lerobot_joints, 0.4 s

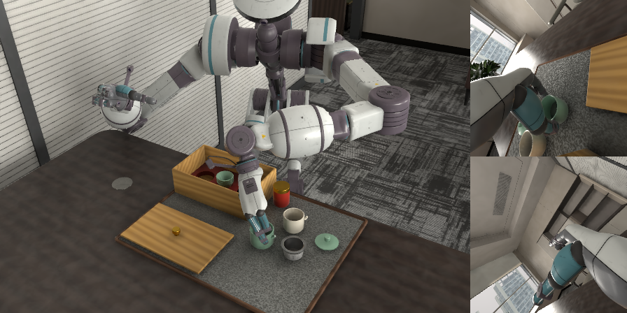R joints 47 49 9 128 45 -19 92, 706 -304 1149, 51 85 14, 75 -53 41, 119, tips 21 -14 152, 30 130 154, 6 130 155. L joints 127 28 -93 96 52 -99 81, 835 87 839, -9 24 -97, -94 -35 0, 42, tips 22 -15 153, 21 -99 155, 9 -54 92. Torso joints 271. Camera 1836 263 1760, -81 -19 -55, -21 98 -4
{"right_j1.pos": 47.5, "right_j2.pos": 49.5, "right_j3.pos": 9.2, "right_j4.pos": 127.9, "right_j5.pos": 45.0, "right_j6.pos": -19.2, "right_j7.pos": 92.5, "right_grip.pos": 100, "right_thumb_x.pos": 21.3, "right_thumb_y.pos": -13.6, "right_thumb_z.pos": 151.9, "right_index_x.pos": 29.9, "right_index_y.pos": 129.6, "right_index_z.pos": 153.6, "right_middle_x.pos": 5.7, "right_middle_y.pos": 130.2, "right_middle_z.pos": 154.5, "left_j1.pos": 127.0, "left_j2.pos": 28.4, "left_j3.pos": -92.8, "left_j4.pos": 96.2, "left_j5.pos": 52.1, "left_j6.pos": -98.6, "left_j7.pos": 81.1, "left_grip.pos": 35, "left_thumb_x.pos": 21.6, "left_thumb_y.pos": -14.7, "left_thumb_z.pos": 153.1, "left_index_x.pos": 21.4, "left_index_y.pos": -99.4, "left_index_z.pos": 154.6, "left_middle_x.pos": 8.8, "left_middle_y.pos": -54.2, "left_middle_z.pos": 91.7, "t1.pos": 271.0}

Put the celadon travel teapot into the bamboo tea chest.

{"right_j1.pos": 47.4, "right_j2.pos": 49.5, "right_j3.pos": 9.2, "right_j4.pos": 128.0, "right_j5.pos": 45.0, "right_j6.pos": -19.3, "right_j7.pos": 92.5, "right_grip.pos": 100, "right_thumb_x.pos": 21.2, "right_thumb_y.pos": -13.5, "right_thumb_z.pos": 151.9, "right_index_x.pos": 30.0, "right_index_y.pos": 129.5, "right_index_z.pos": 153.6, "right_middle_x.pos": 5.7, "right_middle_y.pos": 130.2, "right_middle_z.pos": 154.5, "left_j1.pos": 127.8, "left_j2.pos": 28.9, "left_j3.pos": -92.1, "left_j4.pos": 96.9, "left_j5.pos": 52.5, "left_j6.pos": -98.4, "left_j7.pos": 79.2, "left_grip.pos": 22, "left_thumb_x.pos": 21.6, "left_thumb_y.pos": -27.2, "left_thumb_z.pos": 152.1, "left_index_x.pos": 22.4, "left_index_y.pos": -86.9, "left_index_z.pos": 153.6, "left_middle_x.pos": 8.8, "left_middle_y.pos": -53.5, "left_middle_z.pos": 85.0, "t1.pos": 271.1}
